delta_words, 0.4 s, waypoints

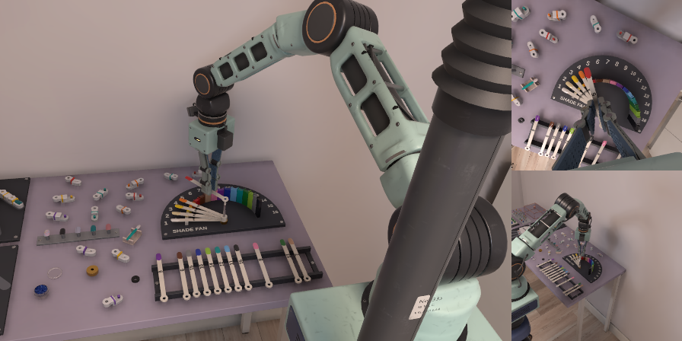R -48 744 966, 0 100 0, 61 0 79, 9. Base. Camera 1626, 5 58 81, 100 -9 0

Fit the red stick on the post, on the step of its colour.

R down 8 away 1 close 9
